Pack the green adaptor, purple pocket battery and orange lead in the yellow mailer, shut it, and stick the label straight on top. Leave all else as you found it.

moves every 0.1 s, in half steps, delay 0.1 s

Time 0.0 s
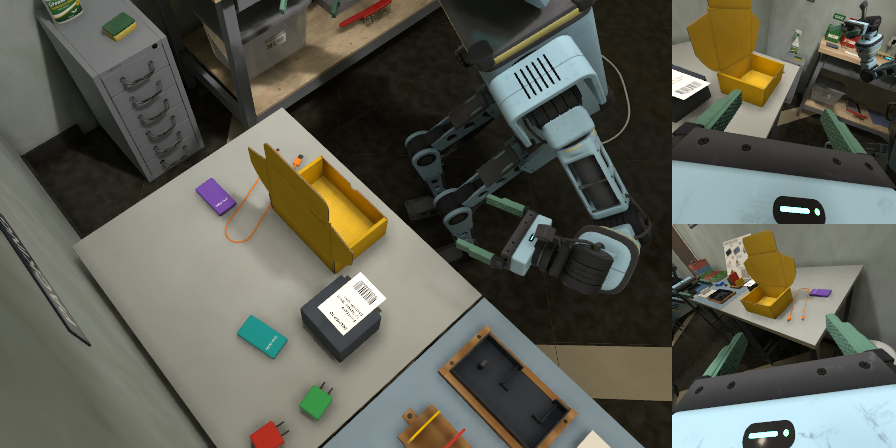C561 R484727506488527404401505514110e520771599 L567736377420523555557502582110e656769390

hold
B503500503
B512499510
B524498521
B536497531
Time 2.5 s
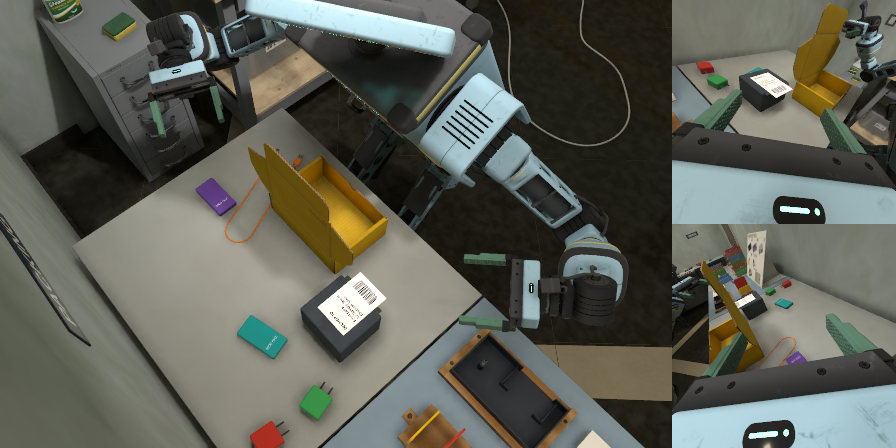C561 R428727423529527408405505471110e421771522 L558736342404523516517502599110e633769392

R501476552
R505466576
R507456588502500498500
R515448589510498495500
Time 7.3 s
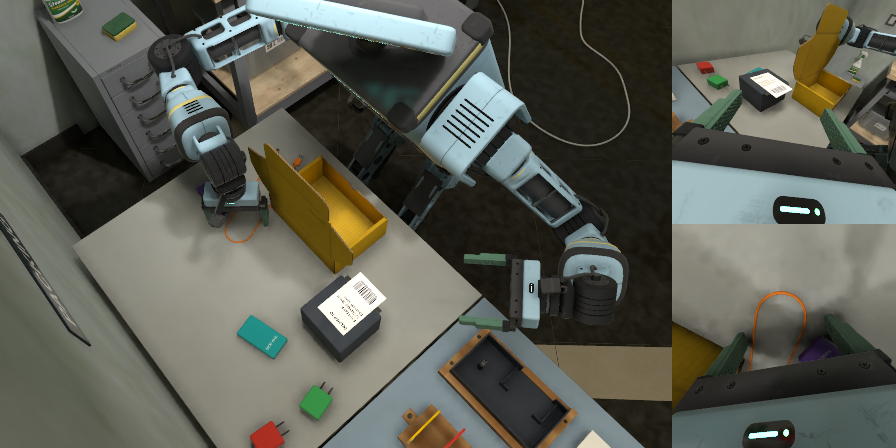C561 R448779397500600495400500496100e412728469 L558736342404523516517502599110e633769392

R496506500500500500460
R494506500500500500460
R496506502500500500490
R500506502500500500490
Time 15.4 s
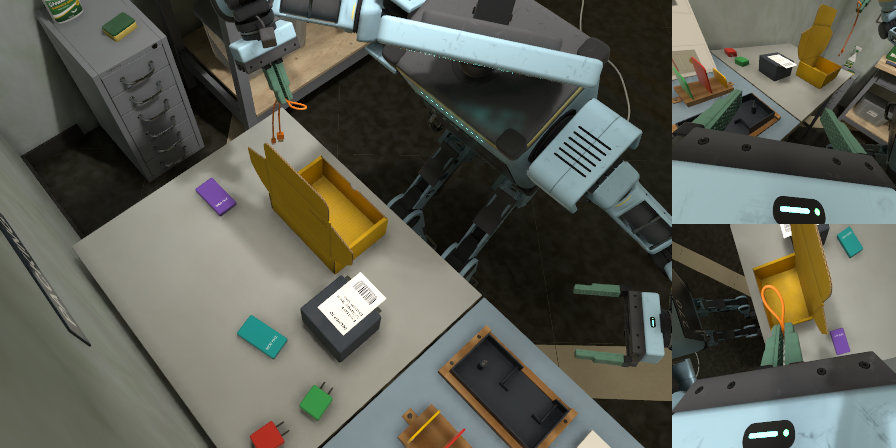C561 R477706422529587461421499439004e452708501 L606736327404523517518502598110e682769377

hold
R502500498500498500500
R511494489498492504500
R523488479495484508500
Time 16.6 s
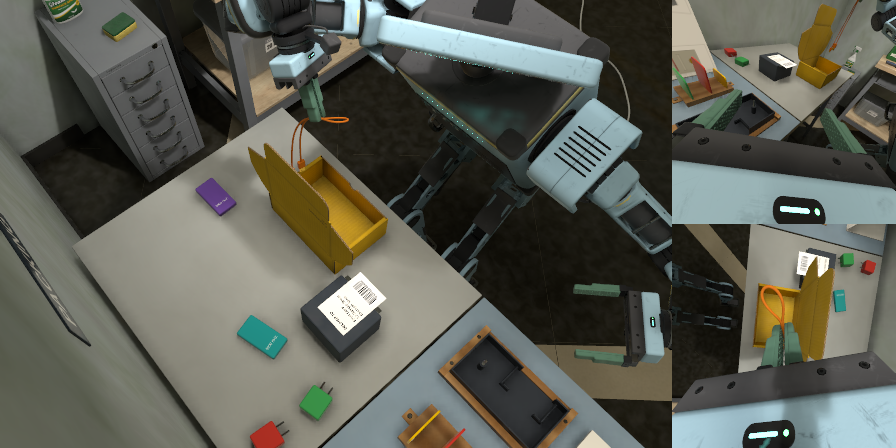C561 R494699405524588459456472415004e454701481 L606736327404523517518502598110e682769377

R527536458489476519500
R520554465491480517500e499522484
R507572480495488510500
R496582494
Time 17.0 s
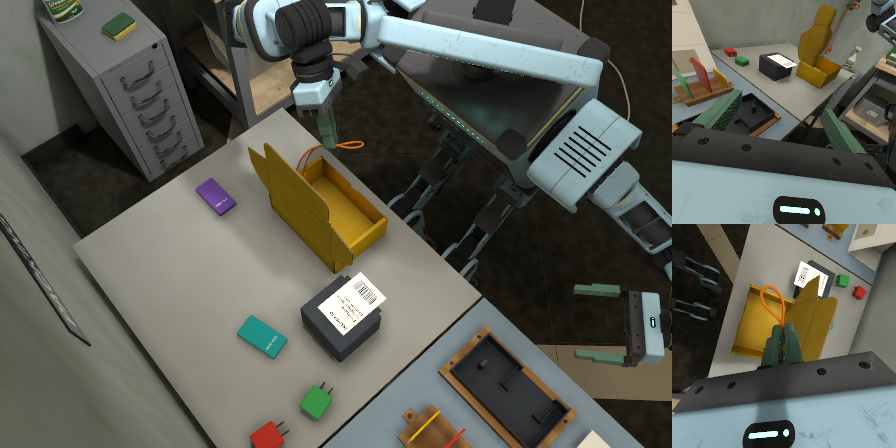C561 R500708396520588457475462411005e455704473 L606736327404523517518502598110e682769377

R494586500500502498500
R500584498504504496500
R513578491506510494500
R527572484507516490500
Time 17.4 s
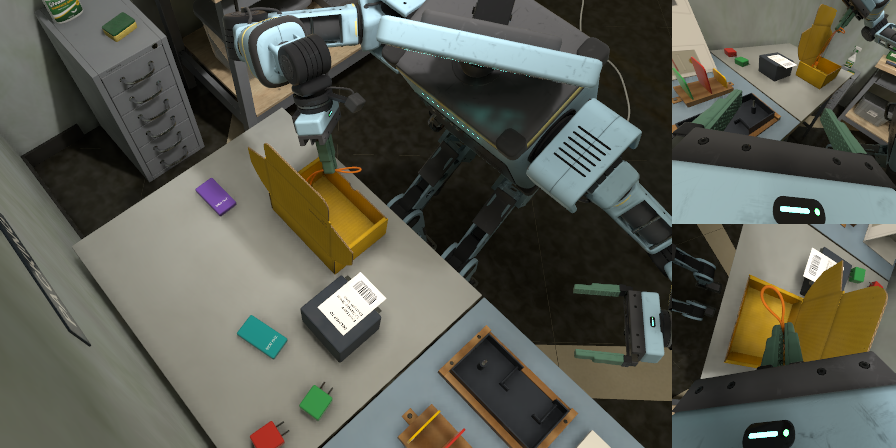C561 R500727396521588458474463411004e453715477 L606736327404523517518502598110e682769377

R535568480509518487500
R535568480509520487500
R531566482509522487500
R523560487509524485500
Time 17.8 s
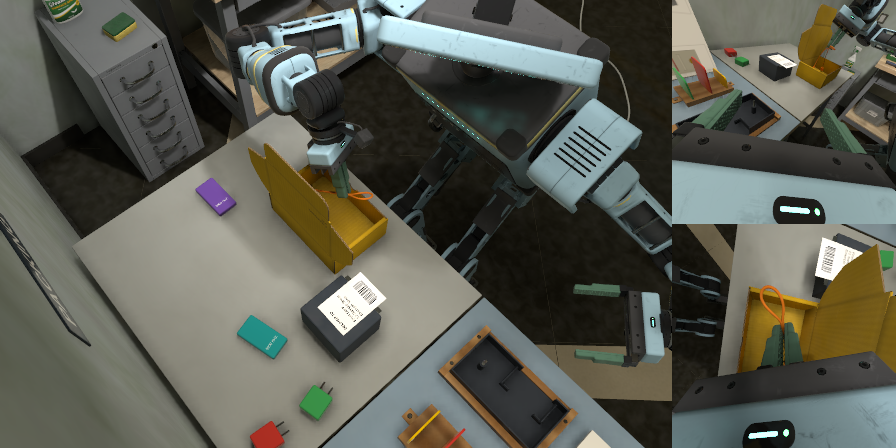C561 R507742392523589460458472414004e453723473 L606736327404523517518502598110e682769377

R510552493509528485500
R498544500509532485500e499518512
R492538504509532487500
R490536505509532487500
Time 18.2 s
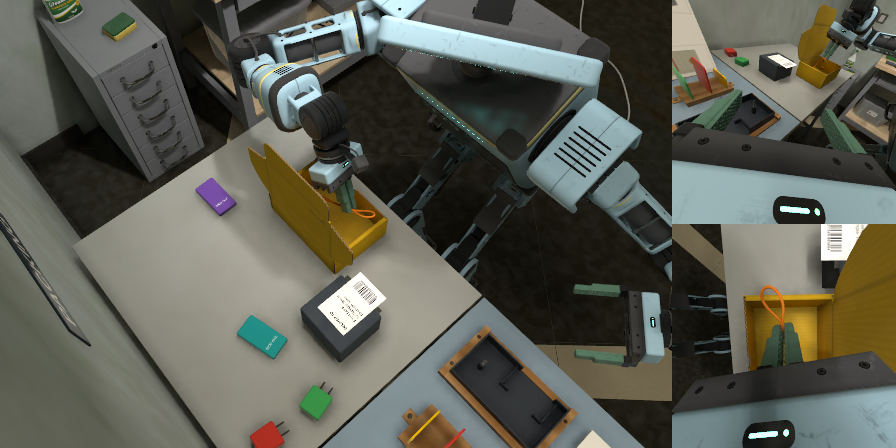C561 R509753391524589461437484424004e454729472 L606736327404523517518502598110e682769377

R488536507509532487500
R488536507509534487500
R488534507509534487500
R490534505509532487500
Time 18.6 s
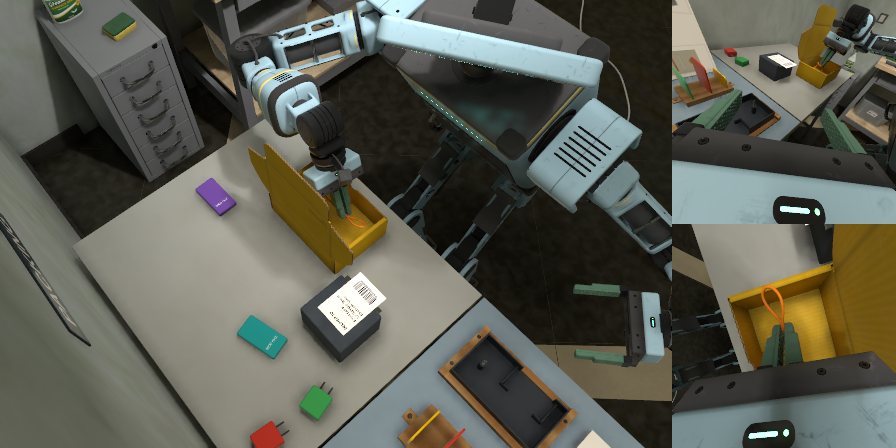C561 R506761392523590462419496441004e454733475 L606736327404523517518502598110e682769377

R492536504507534490500
R492536502505534492500
R492534502504534492500
R494534500504534492500
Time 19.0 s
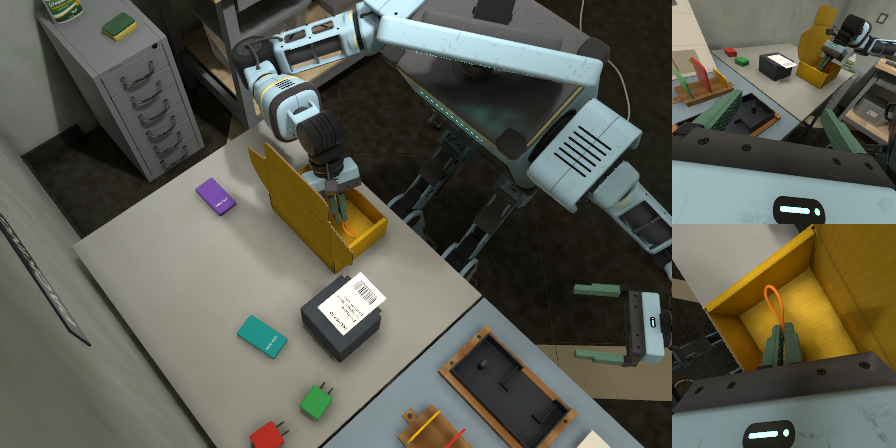C561 R505768393520590461407505464004e454737478 L606736327404523517518502598110e682769377

R496530500504530494500
R496522500502522496530
R498510500
R500504500500504500500
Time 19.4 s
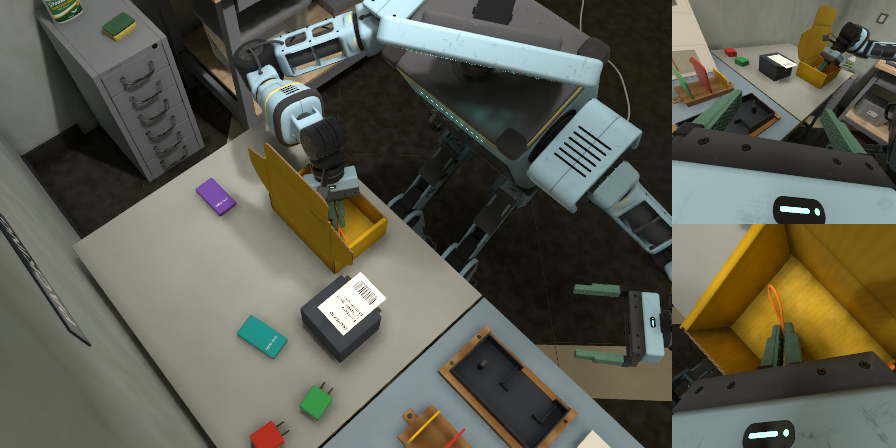C561 R504774393516590459402510483013e455742480 L606736327404523517518502598110e682769377

R500500500
hold
hold
hold
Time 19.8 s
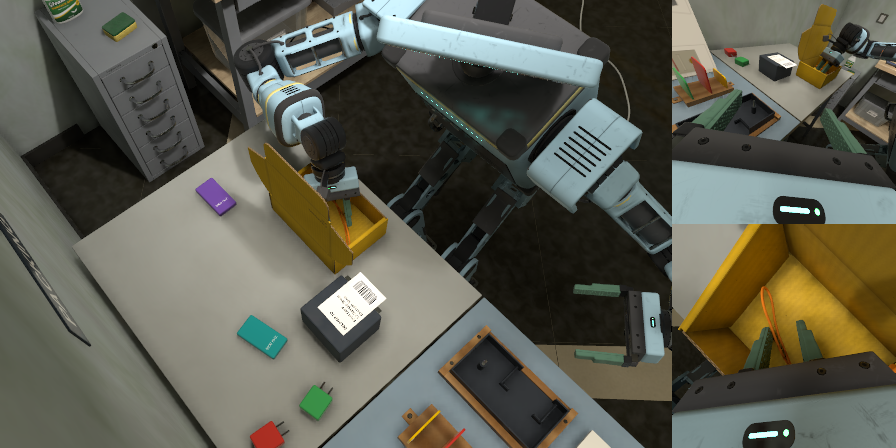C561 R504774393516590459402510484034e455742480 L606736327404523517518502598110e682769377

hold
hold
hold
hold
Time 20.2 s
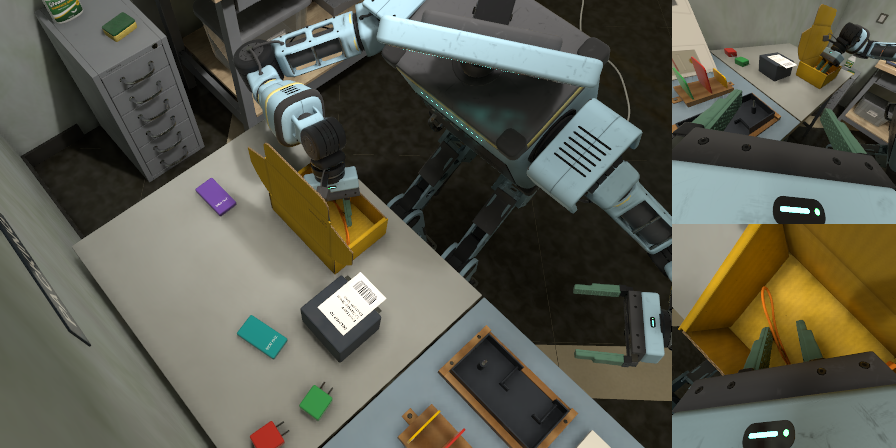C561 R504774393516590459402510483034e455742480 L606736327404523517518502598110e682769377

hold
hold
hold
hold
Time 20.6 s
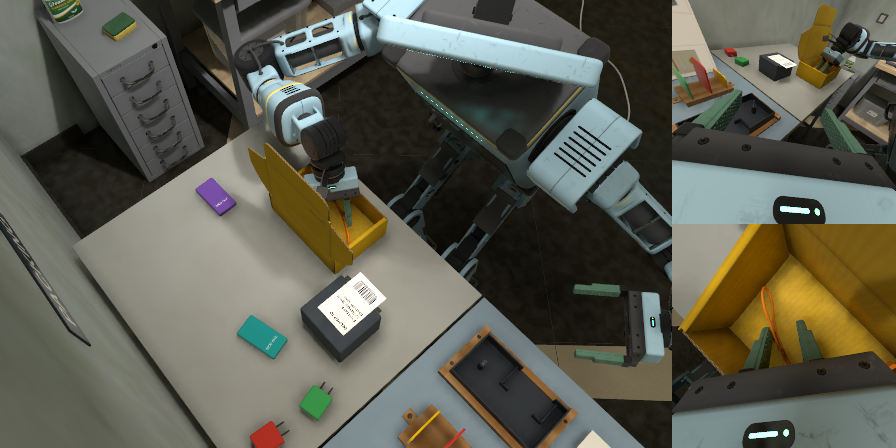C561 R504774393516590459402510483034e455742480 L606736327404523517518502598110e682769377

hold
hold
R500496500 L498502500502500500464
R500474500 L482516495508504504500
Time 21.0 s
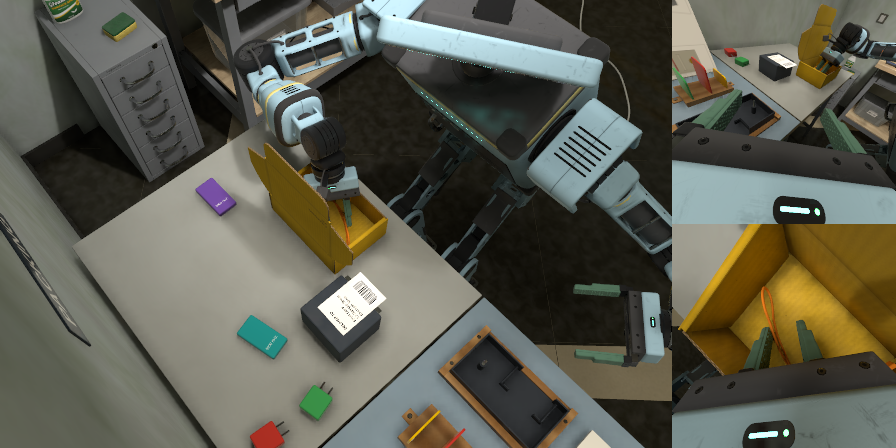C561 R504774393516590459402510483034e455742480 L606736327404523517518501598110e682769377

R500446500 L463532488516506507500
R500422500 L441542480525508509500
R498410506500498498540e491446491 L422542473531510508500
R480426531498494500540 L410528465530508506500
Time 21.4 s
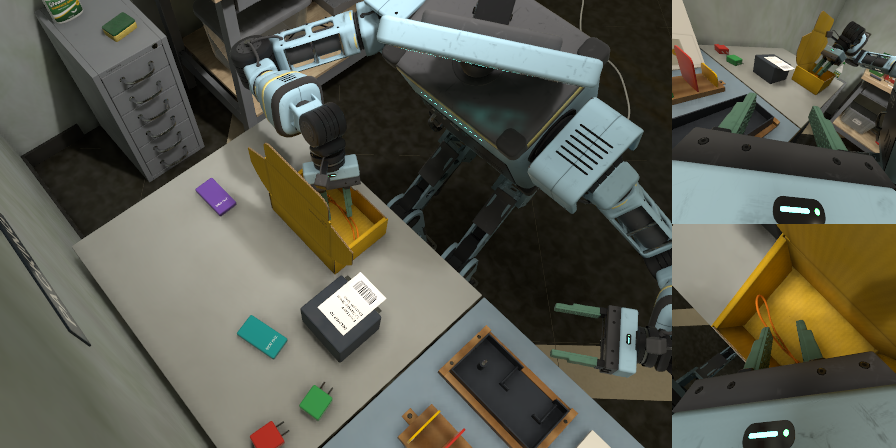C561 R504761393516590459402510483036e454736478 L596743324404515525523488596074e680771374

R460452559496490502535 L403508462530504502500
R447474577496486502500 L402484466528502498500
R443486582496484502500 L402466470524500497500
R441492580496484504500 L404456478522496495500
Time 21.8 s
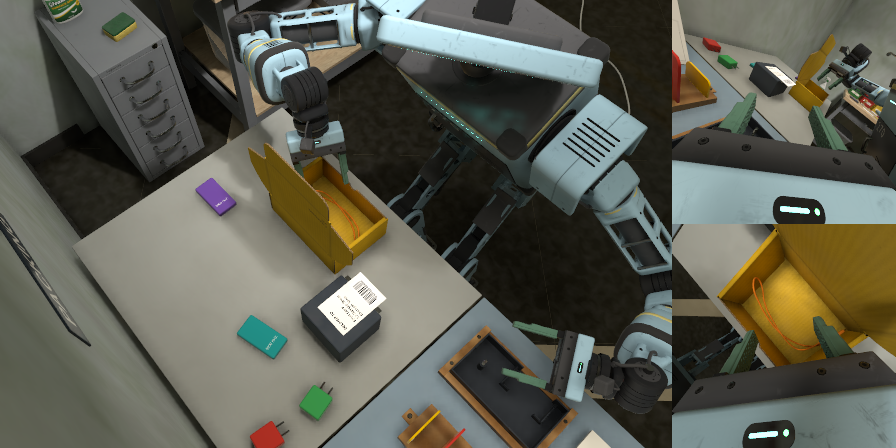C561 R494751406518589458403508475078e452730491 L575743316405507531528468591074e673768358

R437494580496484504500 L407450486519492491500
R433498576496482502500 L404450498515490487500e486420429
R428502567496484502500 L404456506513490485500e486406431
R435504546498486502500 L421470511511490485500e489412447
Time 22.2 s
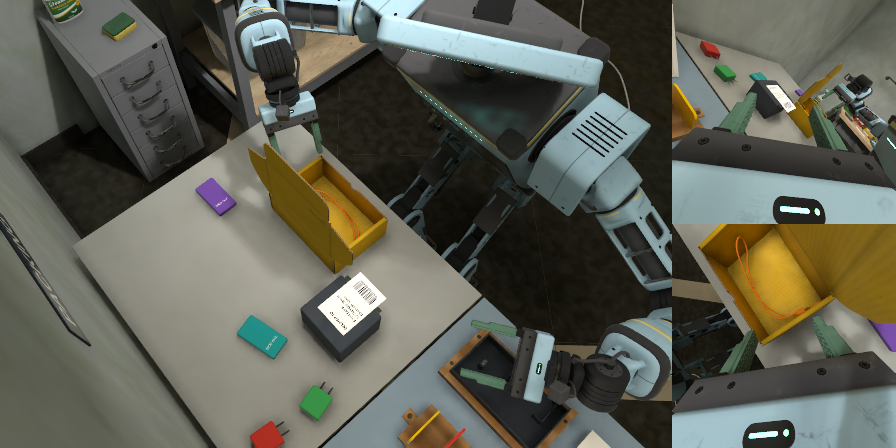C561 R480750423521588457407504463078e455729515 L554733315405511528520454586074e669754342

R445506525498488502500 L439486514507490488500e488430463
R451508515498490500500 L447492515505490488500e478454469
R449508511498490500500 L447496517503490488500e468478472
R444508499498488502500 L441502522503490486500e456498473
